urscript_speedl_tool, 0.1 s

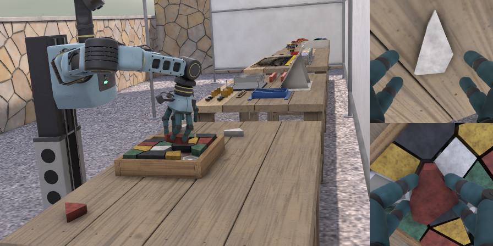R -58 349 1468, -26 97 1, -49 -14 86, 26, tips 19 -21 131, 19 22 131, -19 34 131, -19 -34 131. L -26 411 2010, 0 100 0, -61 0 79, 73, tips 19 44 131, 19 -44 131, -19 -44 131, -19 45 131. Base. Camera 464, -2 21 98, 100 7 0

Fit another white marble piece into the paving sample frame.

speedl(in_tool([-0.014, -0.012, 0.036, 0.03, -0.08, 0.17]), a=5) # right
rq_move(229) # right
set_thumb([0.000, 0.000, 0.000]) # right
set_index([0.000, 0.010, 0.010]) # right
set_middle([0.000, 0.016, 0.001]) # right
set_ring([0.000, -0.016, -0.001]) # right
speedl(in_tool([0.000, 0.000, 0.089, -0.05, -0.07, -0.09]), a=5) # left
rq_move(111) # left
set_thumb([0.000, 0.000, 0.000]) # left
set_index([0.000, 0.000, 0.000]) # left
set_middle([0.000, 0.000, 0.000]) # left
set_ring([0.000, 0.000, 0.000]) # left
set_base([0.000, 0.000, 0.00])
